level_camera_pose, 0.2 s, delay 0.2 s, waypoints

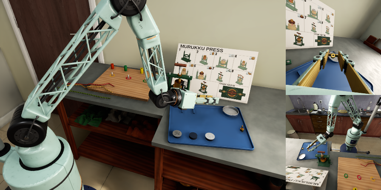R 361 683 925, 88 32 35, 44 -27 -85, 39. Base. Camera 806, -2 57 82, 100 3 0
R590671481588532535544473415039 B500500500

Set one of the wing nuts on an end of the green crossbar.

R585664490566523571574465442035 B500501500
